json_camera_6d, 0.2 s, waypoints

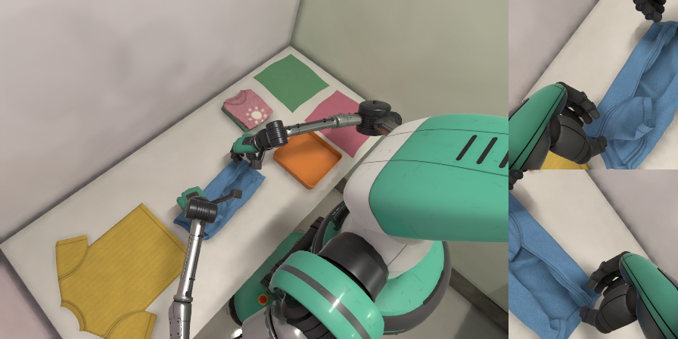R -33 -24 1026, 3 51 86, -92 -33 22, 27, tips 15 26 124, 21 68 125, 4 68 125, -13 68 122, -28 70 109. L -166 126 929, -3 56 83, 46 74 -49, 27, tips 15 -26 124, 21 -68 125, 4 -68 125, -12 -69 122, -27 -71 110. Base. Camera 992, 10 -46 -88
{"right": {"position": [-0.033, -0.024, 1.026], "rotation": [-0.401, 0.795, -0.455, -0.916, -0.333, 0.224], "gripper": 0.027, "thumb": [0.015, 0.026, 0.124], "index": [0.021, 0.068, 0.125], "middle": [0.004, 0.068, 0.125], "ring": [-0.013, 0.068, 0.122], "little": [-0.028, 0.070, 0.109]}, "left": {"position": [-0.166, 0.126, 0.929], "rotation": [0.886, -0.369, 0.280, 0.462, 0.739, -0.490], "gripper": 0.027, "thumb": [0.015, -0.026, 0.124], "index": [0.021, -0.068, 0.125], "middle": [0.004, -0.068, 0.125], "ring": [-0.012, -0.069, 0.122], "little": [-0.027, -0.071, 0.110]}, "base": [0.000, 0.000, 0.000]}

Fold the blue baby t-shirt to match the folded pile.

{"right": {"position": [-0.033, -0.010, 1.014], "rotation": [-0.275, 0.839, -0.470, -0.961, -0.235, 0.144], "gripper": 0.027, "thumb": [0.015, 0.026, 0.124], "index": [0.021, 0.068, 0.125], "middle": [0.004, 0.068, 0.125], "ring": [-0.013, 0.068, 0.122], "little": [-0.028, 0.070, 0.109]}, "left": {"position": [-0.182, 0.127, 0.926], "rotation": [0.943, -0.251, 0.217, 0.328, 0.800, -0.502], "gripper": 0.027, "thumb": [0.015, -0.026, 0.124], "index": [0.021, -0.068, 0.125], "middle": [0.004, -0.068, 0.125], "ring": [-0.012, -0.069, 0.122], "little": [-0.027, -0.071, 0.110]}, "base": [0.000, 0.000, 0.000]}
